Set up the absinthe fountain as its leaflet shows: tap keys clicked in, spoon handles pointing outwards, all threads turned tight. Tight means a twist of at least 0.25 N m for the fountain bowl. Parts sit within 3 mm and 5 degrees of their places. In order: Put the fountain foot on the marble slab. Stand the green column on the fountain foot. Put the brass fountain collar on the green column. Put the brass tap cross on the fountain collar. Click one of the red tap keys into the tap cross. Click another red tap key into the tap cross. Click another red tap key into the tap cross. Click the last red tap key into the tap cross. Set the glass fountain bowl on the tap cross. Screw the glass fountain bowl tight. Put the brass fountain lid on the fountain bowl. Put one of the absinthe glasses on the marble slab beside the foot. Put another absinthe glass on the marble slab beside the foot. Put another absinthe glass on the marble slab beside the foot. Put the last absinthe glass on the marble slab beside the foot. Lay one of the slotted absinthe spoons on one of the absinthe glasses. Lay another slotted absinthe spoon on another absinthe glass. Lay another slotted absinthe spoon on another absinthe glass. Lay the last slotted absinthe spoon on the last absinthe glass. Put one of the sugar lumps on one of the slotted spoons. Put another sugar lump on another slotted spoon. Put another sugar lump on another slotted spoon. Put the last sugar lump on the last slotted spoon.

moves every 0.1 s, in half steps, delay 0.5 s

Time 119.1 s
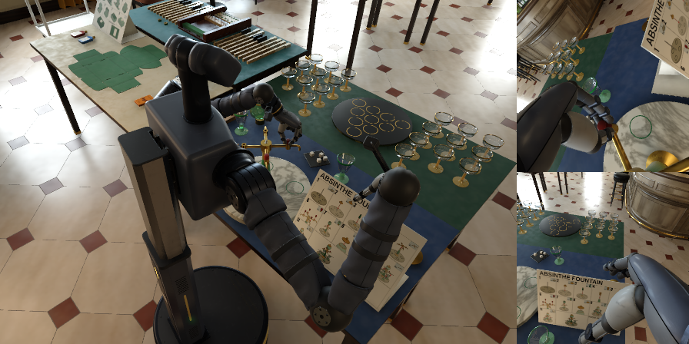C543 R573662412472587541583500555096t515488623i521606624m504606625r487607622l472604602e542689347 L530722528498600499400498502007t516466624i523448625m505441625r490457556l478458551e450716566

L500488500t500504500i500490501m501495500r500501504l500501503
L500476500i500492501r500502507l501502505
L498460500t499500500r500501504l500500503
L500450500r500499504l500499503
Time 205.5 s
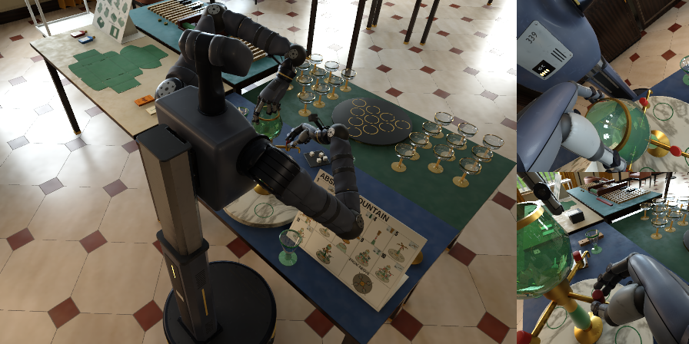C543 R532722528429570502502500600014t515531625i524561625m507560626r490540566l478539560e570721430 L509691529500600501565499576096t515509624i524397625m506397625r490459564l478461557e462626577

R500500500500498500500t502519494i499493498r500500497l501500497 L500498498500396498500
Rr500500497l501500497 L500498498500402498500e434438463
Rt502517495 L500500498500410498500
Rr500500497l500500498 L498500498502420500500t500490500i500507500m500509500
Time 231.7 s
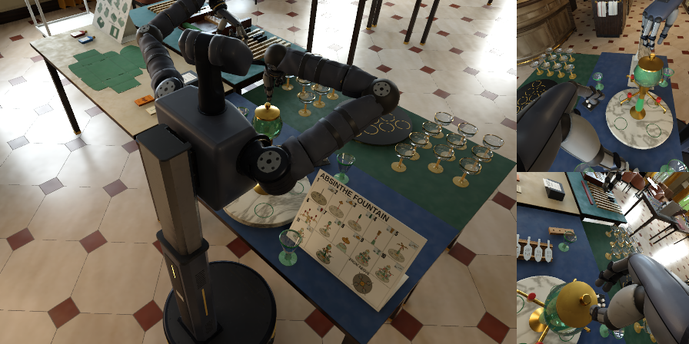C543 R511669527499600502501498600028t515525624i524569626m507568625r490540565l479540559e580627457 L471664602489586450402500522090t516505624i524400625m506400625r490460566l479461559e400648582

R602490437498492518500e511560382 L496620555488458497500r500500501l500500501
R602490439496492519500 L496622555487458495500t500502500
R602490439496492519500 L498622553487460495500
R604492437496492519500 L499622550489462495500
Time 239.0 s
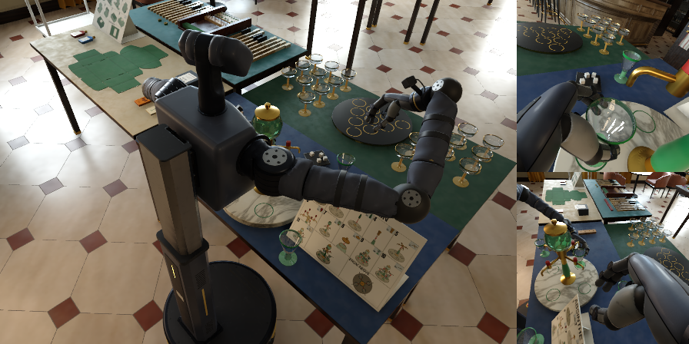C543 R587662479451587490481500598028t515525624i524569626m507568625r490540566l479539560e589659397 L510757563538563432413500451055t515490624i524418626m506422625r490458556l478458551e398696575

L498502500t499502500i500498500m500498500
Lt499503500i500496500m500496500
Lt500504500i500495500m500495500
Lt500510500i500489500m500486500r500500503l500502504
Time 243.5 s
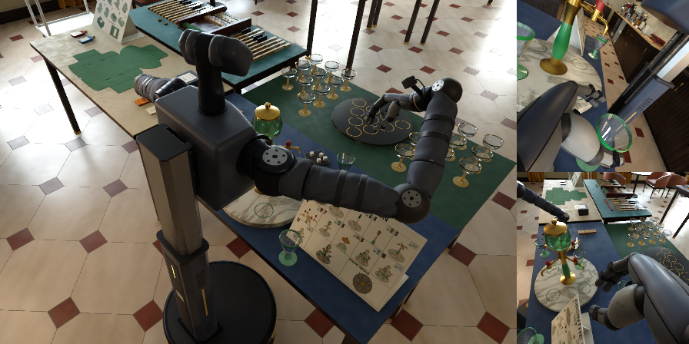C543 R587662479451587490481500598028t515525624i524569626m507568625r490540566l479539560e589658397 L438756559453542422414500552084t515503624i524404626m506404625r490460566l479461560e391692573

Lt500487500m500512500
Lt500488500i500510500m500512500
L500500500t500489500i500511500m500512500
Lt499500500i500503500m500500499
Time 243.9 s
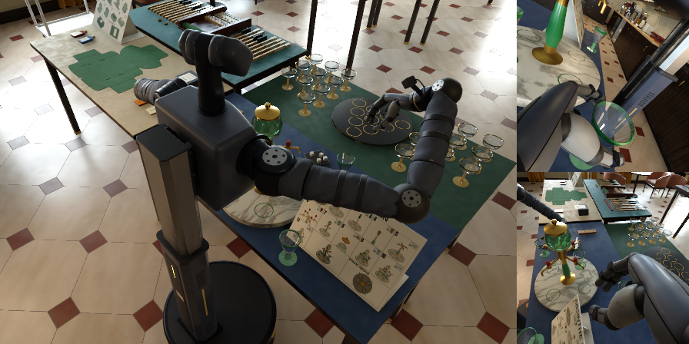C543 R587662479451587490481500598028t515525624i524569626m507568625r490540566l479539560e589658397 L435765553453542422414500552084t515503624i524404626m506404625r490460566l479461560e391695571

Lt500496500i499500500m500499500l500500499
Lt500491499i499501499m500500499r500500497l500500497
Lt501490499i499503499m500503499l501500497
Lt501490499i500506499m500505499
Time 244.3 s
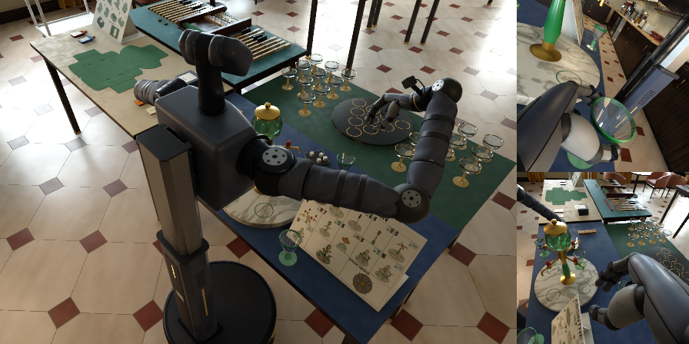C543 R587662479451587490481500598028t515525624i524569626m507568625r490540566l479539560e589658397 L434767552453542422414500552059t515490624i524415626m506416625r490460566l479461560e391696570

Lt500490500i500508500m500505500r500500497l501499497
Lt500490499
Lr499500497
Li500506500r499500497l500500498
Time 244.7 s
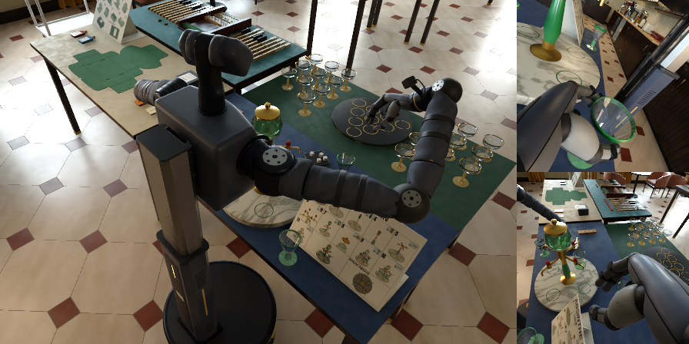C543 R587662479451587490481500598028t515525624i524569626m507568625r490540566l479539560e589658397 L434767552453542422414500552056t515489624i523416626m506418625r490460565l479461559e391696570

hold
Lt501489499r500499497l500500498
L500498500
L500492500
L500482500r500499499l500499499
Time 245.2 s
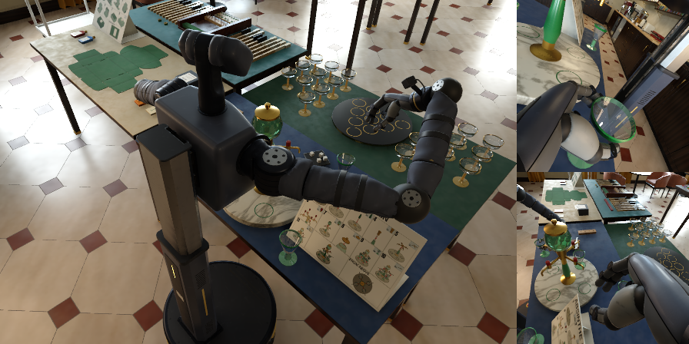C543 R587662479451587490481500598028t515525624i524569626m507568625r490540566l479539560e589658397 L434767552453542422414500552055t515488624i524417625m506420625r490460560l480460555e391696570

L500468500
L500458500
L500460500t502489499r499499499l500499499
L500470498
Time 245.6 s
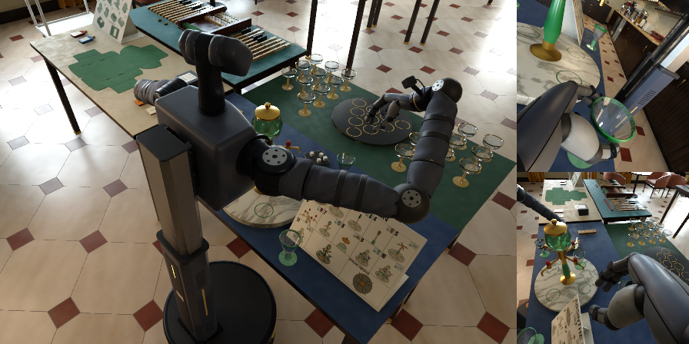C543 R587662479451587490481500598028t515525624i524569626m507568625r490540566l479539560e589658397 L434766552453542422414500552055t514488624i524417625m506420625r490459557l479460552e391696570

L500484498
L500494500
hold
hold
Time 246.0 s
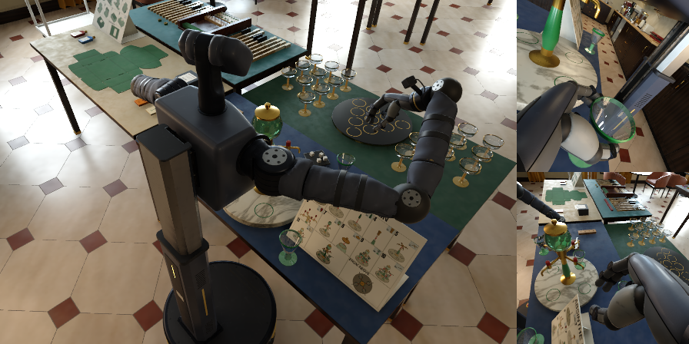C543 R587662479451587490481500598028t515525624i524569626m507568625r490540566l479539560e589658397 L434759552453542423414500552055t514488624i524417625m506420625r490458556l478459551e388690571

L525496493500490500500t503489500i499506500r500499500
L557492486500478500500
L586488479502468500500e502498504
L606486473502462500500
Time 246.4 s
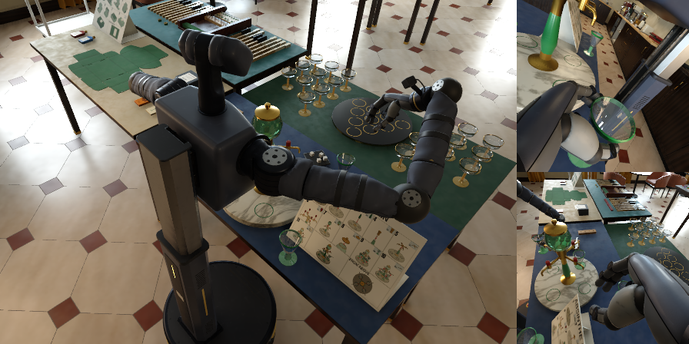C543 R587662479451587490481500598028t515525624i524569626m507568625r490540566l479539560e589658397 L434757552453542423414500552055t514488624i524417625m506420625r490458556l478458551e387688571

L613486470502458500500
L613488468502458500500
L601492467502460500500
L585496465500466498500
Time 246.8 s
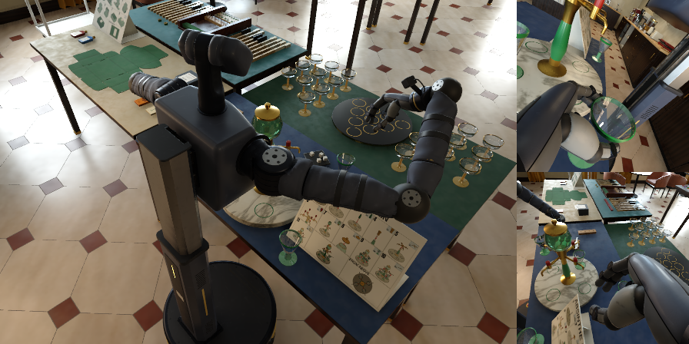C543 R587662479451587490481500598028t515525624i524569626m507568625r490540566l479539560e589658397 L442756550461542418409500542055t515488625i523416626m506420625r490457556l478458551e387689571

L550504462500480498500
L518512462
L502518460
L498518460
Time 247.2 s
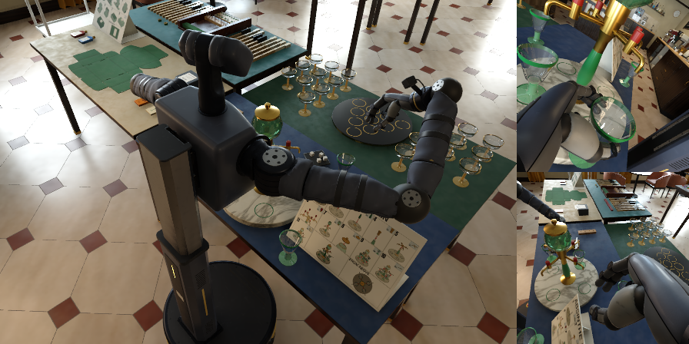C543 R587662479451587490481500598028t515525624i524569626m507568625r490540566l479539560e589659397 L467753543486543411401499515055t515488625i523416626m506420625r490457556l478458551e388690571

L497510474
L499502492
hold
hold
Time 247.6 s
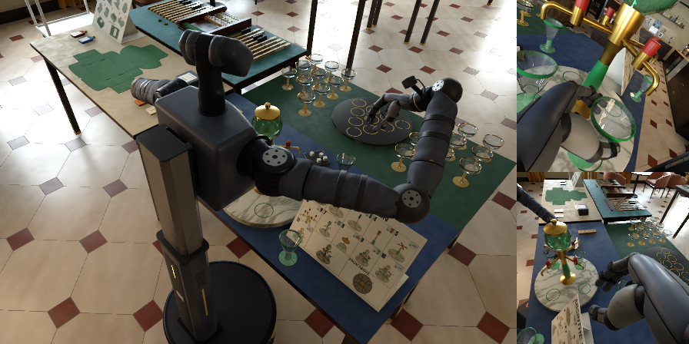C543 R587662479451587490481500598028t515525624i524569626m507568625r490540566l479539560e589659397 L477755534497543410400499503055t516488625i523416626m506420625r490457556l478458551e388694570

L500506502
L500514504
L500516504
L500514502t501492499i500505500
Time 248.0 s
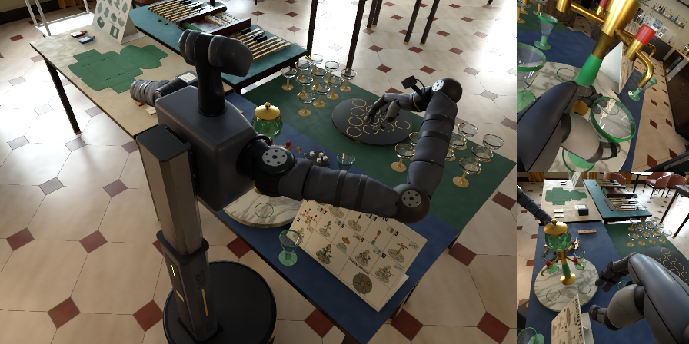C543 R587662479451587490481500598028t515525624i524569626m507568625r490540566l479539560e589659397 L476757531498544410400499502055t516488625i523416626m506420625r490457556l478458551e388695569

L500510500t500497500i500502500m500501500
Lt500501500i500499500m500499500
L500502500t500502500i500497500m500497500
Lt500503500i500496500m500496500
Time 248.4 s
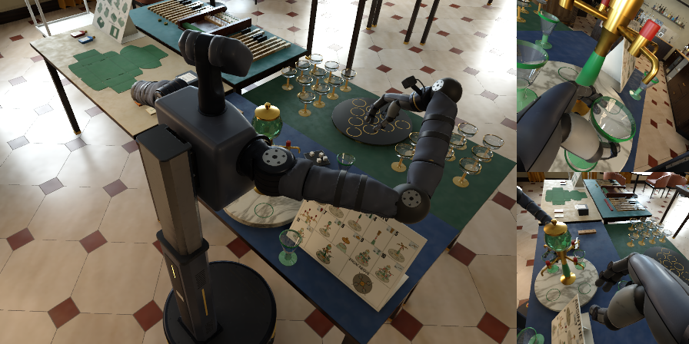C543 R587662479451587490481500598028t515525624i524569626m507568625r490540566l479539560e589659397 L477759531498544410400500502055t516488625i523416626m506420625r490457556l478458551e388696569

Lt500504500i500495500m500495500
Lt500511500i500490500m500488500r500502504l500501504
Li500494500m500490500r500501504l500501503
L500500502r500502507l501502506
L499496510l501501503
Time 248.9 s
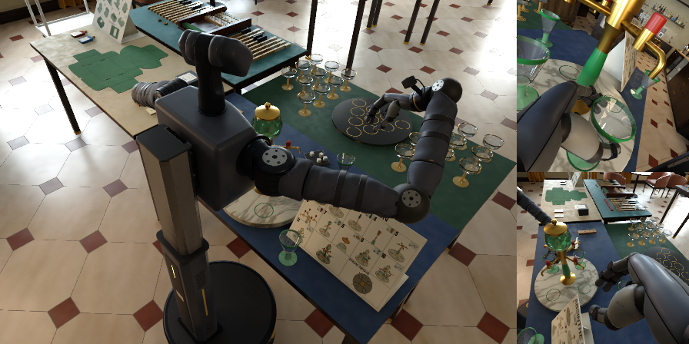C543 R587662479451587490481500598028t515525624i524569626m507568625r490540566l479539560e589659397 L477761531498543410400500502058t516490625i523415626m506418625r490457556l478458551e389698568

L500492522r500500503l500500503e503488508
L502488534r500500502l500500502
L501484542r500500502
L499480550
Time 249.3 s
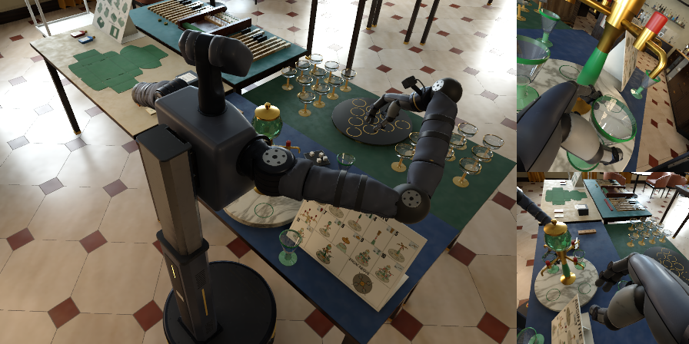C543 R587662479451587490481500598028t515525624i524569626m507568625r490540566l479539560e589659397 L477761531498544410400499502077t515499625i524406626m507407626r490459559l478459554e389698568

L500478558r500500502l501500501
L502480554
L502484540
L500492520
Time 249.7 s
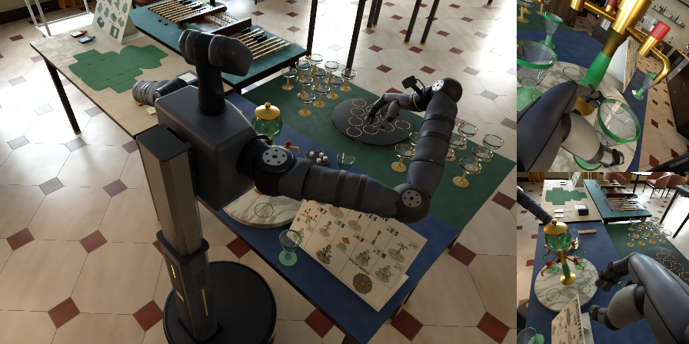C543 R587662479451587490481500598028t515525624i524569626m507568625r490540566l479539560e589658397 L477759536498544410400500502080t515501625i524406626m507406625r490459564l478460557e390697569

hold
hold
hold
L505472510506502499500
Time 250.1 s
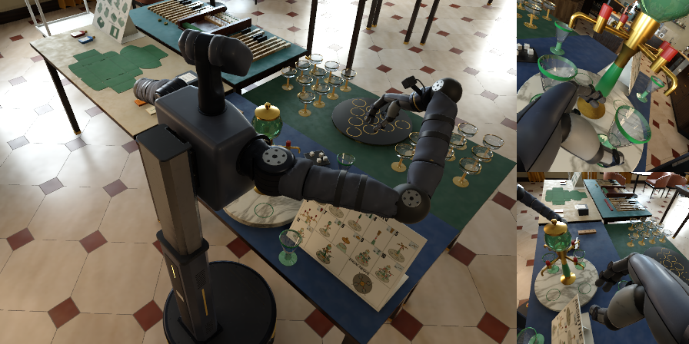C543 R587662479451587490481500598028t515525624i524569626m507568625r490540566l479539560e589658397 L477755548498544410400499502080t515501625i524406626m507406625r490459566l479461559e391695571

L510440519512504501500
L513408529516506500500
L516388535520508498500
L518378538522508498500
L518376538522508498500
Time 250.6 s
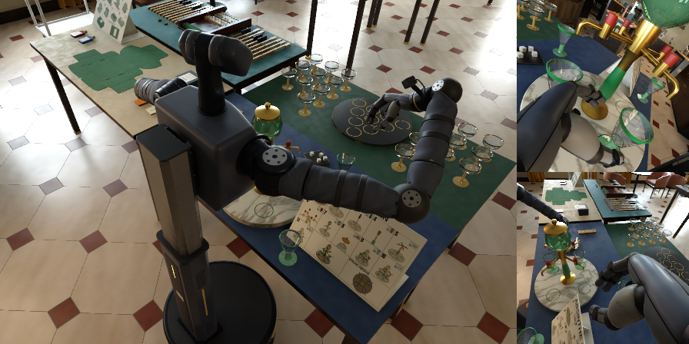C543 R587662479451587490481500598028t515525624i524569626m507568625r490540566l479539560e589658397 L477754550498544410400500502080t515501625i524406626m507406625r490459566l479460559e391695571

L518376538522508498500
L518378538522508498500
L518380536520508498500e526486519
L518378536520508498500e541492526
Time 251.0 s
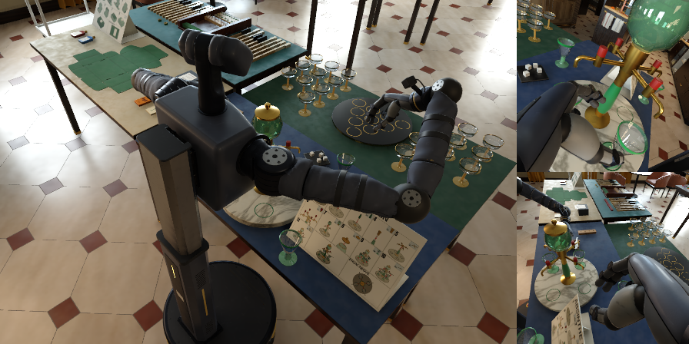C543 R587662479451587490481500598028t515525624i524569626m507568625r490540566l479539560e589658397 L480736556494554416400500507080t515501625i524406626m507406625r490459566l479460559e389685574

L518378538522510496500e549494529
L518380538522510496500e566498533
L518378536520508496500e574490534
L518382534520508496500e580478534
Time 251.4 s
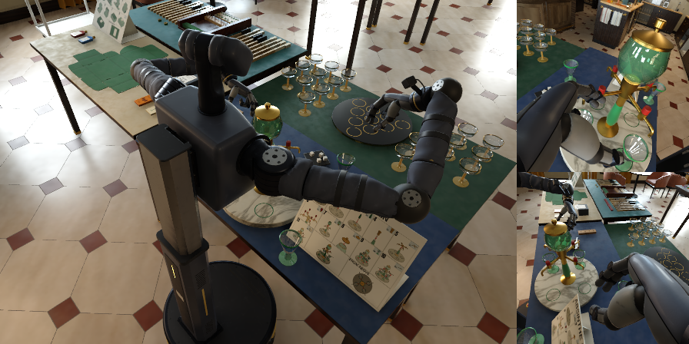C543 R587662479451587490481500598028t515525624i524569626m507568625r490540566l479539560e589658397 L483710565490568427401500513080t515501625i524406626m507406625r490459566l479460559e391678577

L515402529518508496500
L510428521514506497500
L505460512
hold
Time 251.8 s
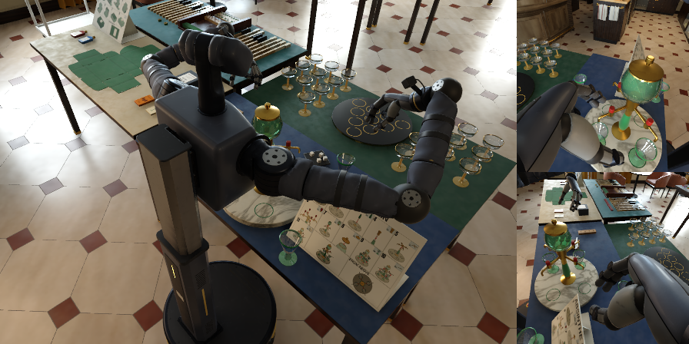C543 R587662479451587490481500598028t515525624i524569626m507568625r490540566l479539560e589658397 L487684573488579440402500519080t515501625i524406626m507406625r490459566l479460559e401676583

hold
hold
L500500500 B500500499
B499500492
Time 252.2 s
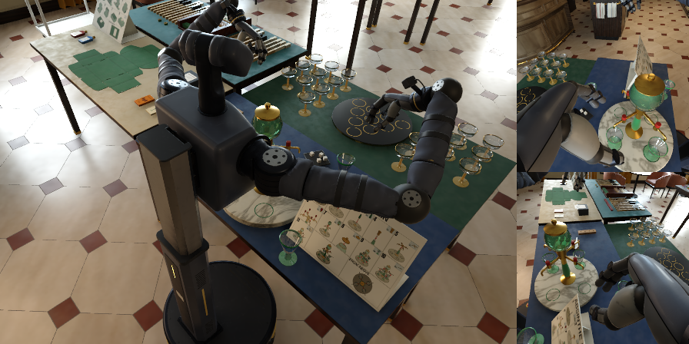C543 R587662479451587490481500598028t515525624i524569626m507568625r490540566l479539560e589659397 L491663580488586451403500524080t515501625i524406626m507406625r490459566l479460559e416671589

B497500479
B494500464
R501500494 L502498496 B491500451
L501498494 B490501440
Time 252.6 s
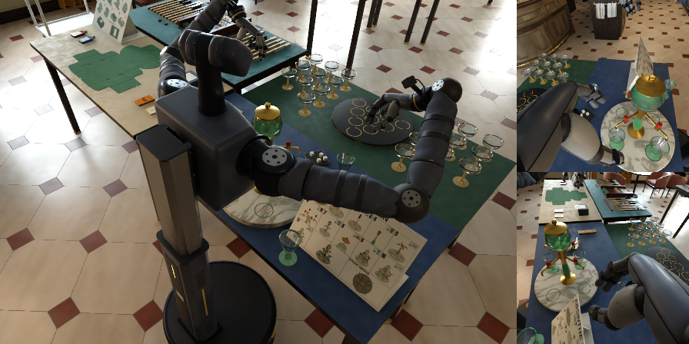C543 R587662479451587490481500598028t515525624i524569626m507568625r490540566l479539560e589659397 L491662581488586451403500524080t515501625i524406626m507406625r490459566l479460559e417670589

R499498492 L501498494 B489501431
B488501427
B487501426
B488501428
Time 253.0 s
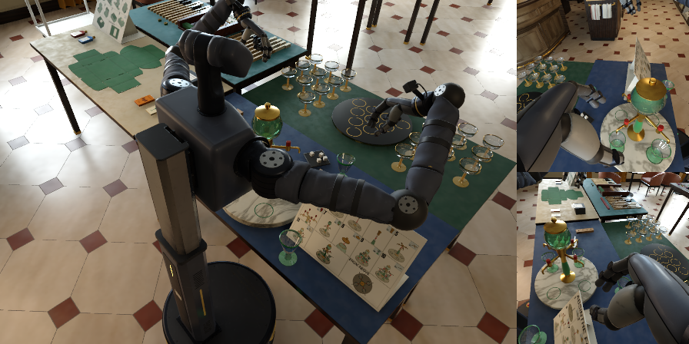C543 R587662469450587494488500599028t515525624i524569626m507568625r490540566l479539560e581659384 L498662578484586452405500531080t515501625i524406626m507406625r490459566l479460559e428670591

B489501433
B490501441
B492500452
R500500504 B494500465
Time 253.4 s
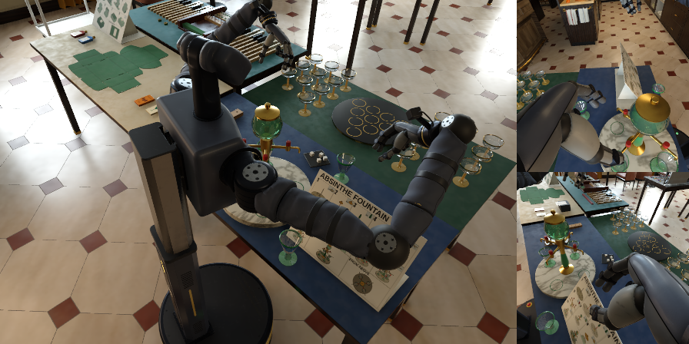C543 R584662442450586503506500600028t515525624i524569626m507568625r490540566l479539560e565659363 L516662565476586456412500548080t515501625i524406626m507406625r490459566l479460559e447670592

B496500480
R501500506 L499502506
R501500506
hold
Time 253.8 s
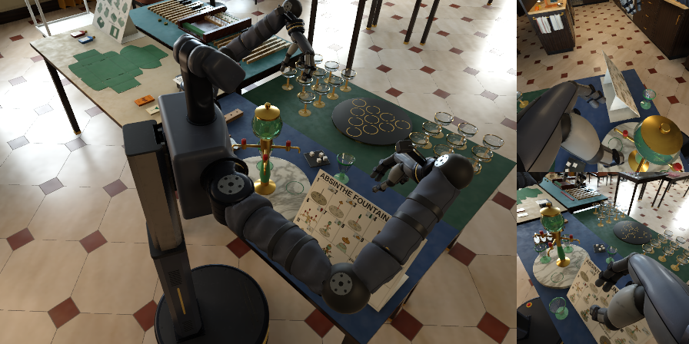C543 R575662415452587513526500597028t515525624i524569626m507568625r490540566l479539560e540659341 L533662549468586462423500564080t515501625i524406626m507406625r490459566l479460559e471670589

hold
hold
L498498498
hold
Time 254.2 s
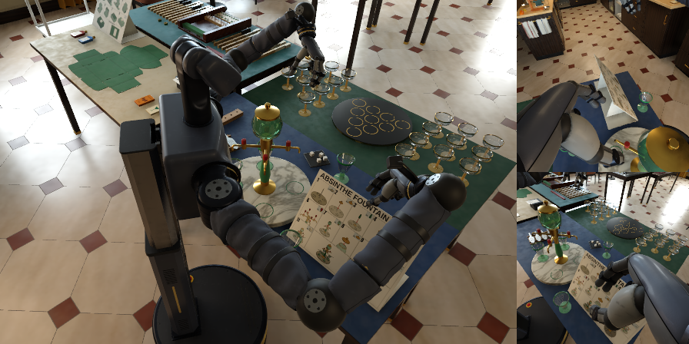C543 R570662406453587517533500594028t515525624i524569626m507568625r490540566l479539560e531659335 L538662542465587464428500570080t515501625i524406626m507406625r490459566l479460559e479670587

hold
hold
hold
R493524509500500502500t500493500i500506500m500507500
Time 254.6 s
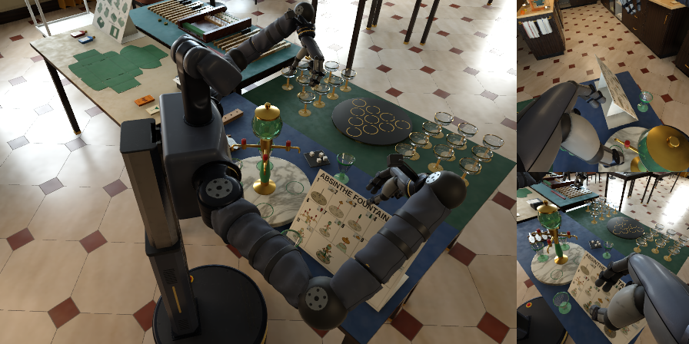C543 R570662407453587516533500595028t515525624i524569626m507568625r490540566l479539560e531659335 L538662543465586464428500569080t515501625i524406626m507406625r490459566l479460559e478670587

R484552518503500506500t500485500i500514500m500515500
R475580529503498508500t500478500i500522500m500522500
R470596535503498510500t500478500i500521500m499521500
R468606540503498510500i500514499
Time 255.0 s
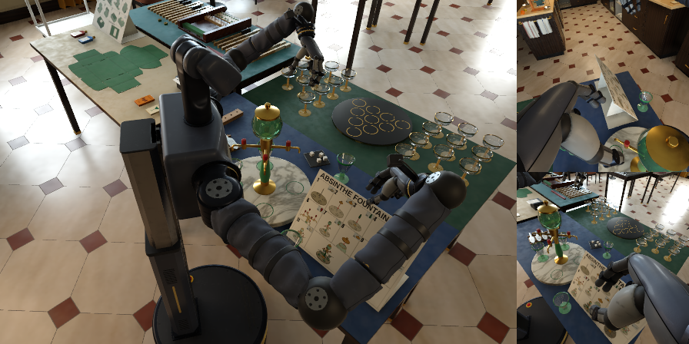C543 R570662407453587516533500595028t515525624i524569626m507568625r490540566l479539560e531659335 L538662543465586464428500569080t515501625i524406626m507406625r490459566l479460559e478670587

R466606540505500510500
R466606540505500512500m500502500e491520495
R466604538505498512500e496522498
R468604540503498510500
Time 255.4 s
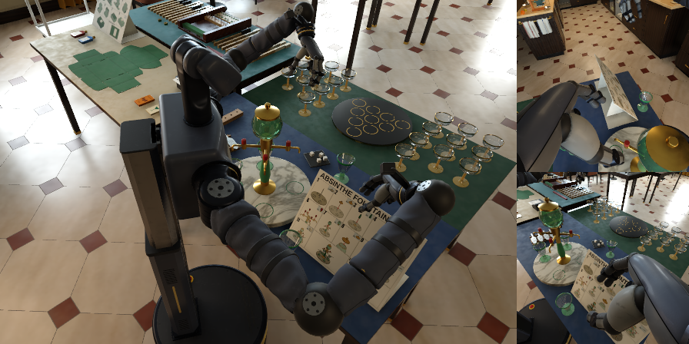C543 R567672411450585517532500595055t515512625i524582626m507582625r490540566l479539560e529662333 L538662543465586464428500569080t515501625i524406626m507406625r490459566l479460559e478670587

R468606540503498510500
R466606540503500510500
R466606540503500510500
R466606538503498510500
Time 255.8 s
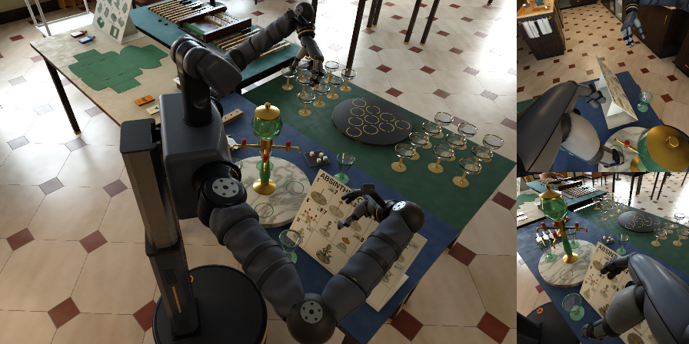C543 R560695419442580519531500595083t515497624i524596625m506596625r490540566l479539560e527668331 L538662543465586464428500569080t515501625i524406626m507406625r490459566l479460559e478670587

R466606538503498510500e517546528
R466606540503500510500e518548532
R468602538503500510500e514554535
R473586531503500508500e509550531
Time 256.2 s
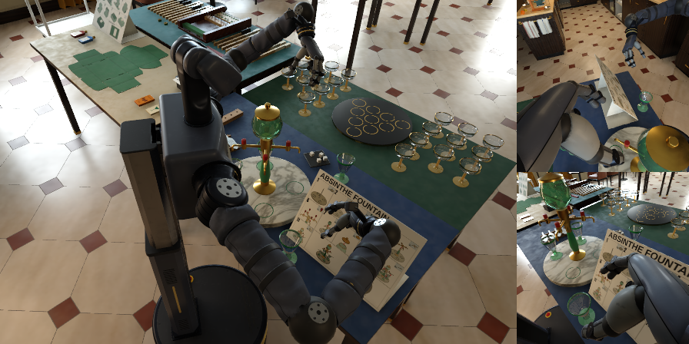C543 R552717428436574520529500596084t515497624i524596625m506596625r490540566l479539560e528676334 L538662543465586464428500569080t515501625i524406626m507406625r490459566l479460559e478670587

R480564522503500506500
R489534511
R496510504
hold
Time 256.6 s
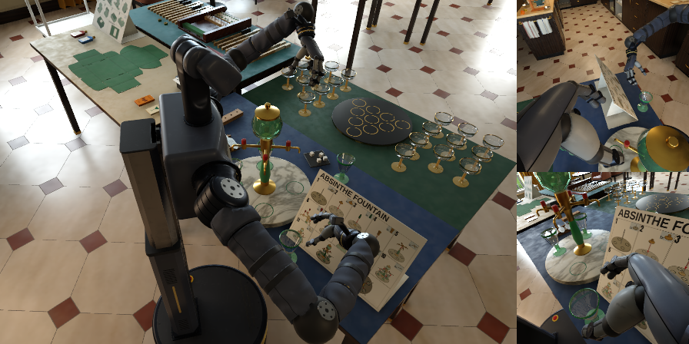C543 R545740437430568520528500596084t515497624i524596625m506596625r490540566l479539560e532686340 L538662543465586464428500569080t515501625i524406626m507406625r490459566l479460559e478670587

R500498500500500500500
R498500500
R490512501
R480526504
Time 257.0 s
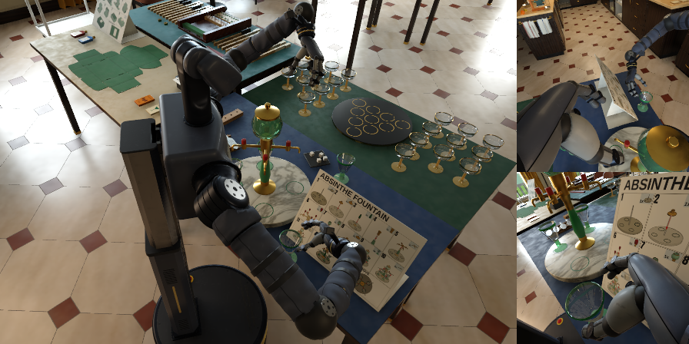C543 R540754442426564521528500596084t515497624i524596625m506596625r490540566l479539560e533695345 L538662543465586464428500569080t515501625i524406626m507406625r490459566l479460559e478670587

R471538507
R467544510
R469538507
R477528507t500504500i500495500m500496500
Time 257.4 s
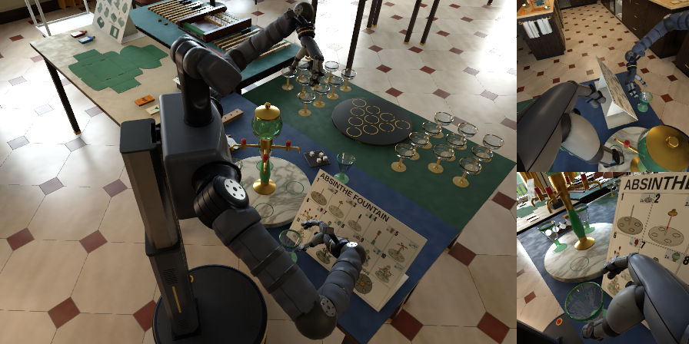C543 R540755442427564521528500596084t515497624i524596625m506596625r490540566l479539560e533695345 L538662543465586464428500569080t515501625i524406626m507406625r490459566l479460559e478670587

R488516503t500512500i500487500m500488500
R496508500i500487500m500488500
Rt500511500i500487500m500488500
R500500500t500511500i500500501m500488500
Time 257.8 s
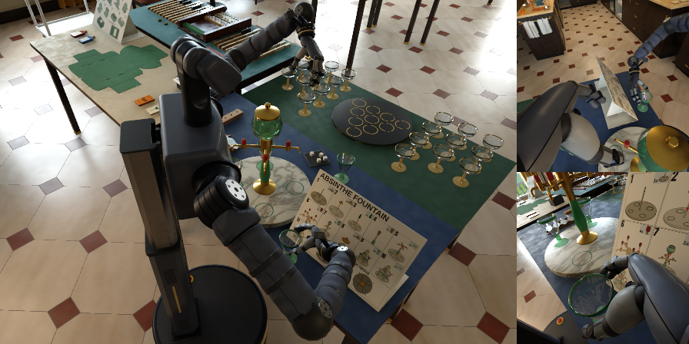C543 R534763444426564521528500596084t515497624i524596625m506596625r490540566l479539560e532699346 L538662543465586464428500569080t515501625i524406626m507406625r490459566l479460559e478670587

Rt500510500i500503500m500495500
Rt500499500i500499500m500500499
Rt501501500i500493500m500497499l500500499
Rt501505499i499491499m500493498r500500497l501500497
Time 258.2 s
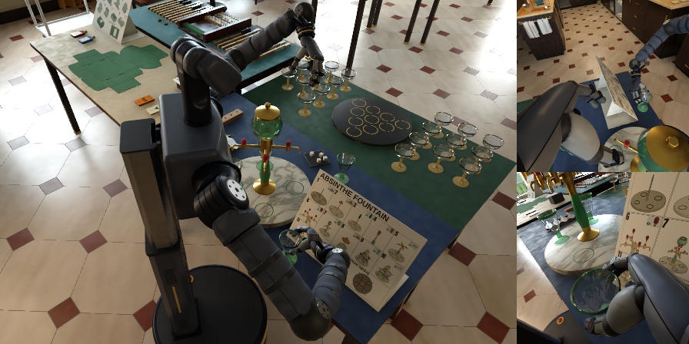C543 R531766444426564521528500596062t515508624i524585625m506585625r490540566l479539560e531701347 L538662543465586464428500569080t515501625i524406626m507406625r490459566l479460559e478670587

Rt501509499m500494499
Rt501511499r500500497l501501497
Rt501512499i500495500r500500497l501500497
hold
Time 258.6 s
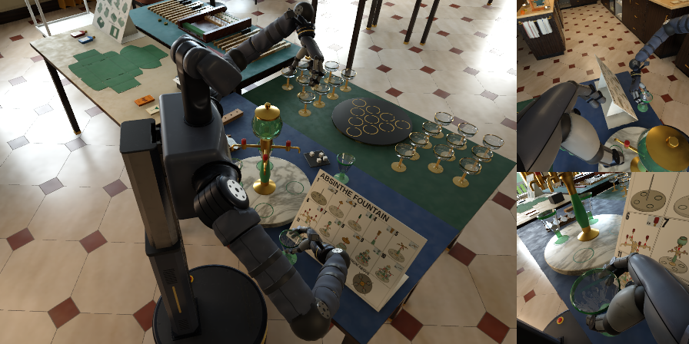C543 R531766444427564521528500596057t515511625i524585626m506581625r490540566l479539560e531701347 L538662543465586464428500569080t515501625i524406626m507406625r490459566l479460559e478670587

Rr500500497l500500498
hold
Rt501510500r499500497l500500498
R500498500
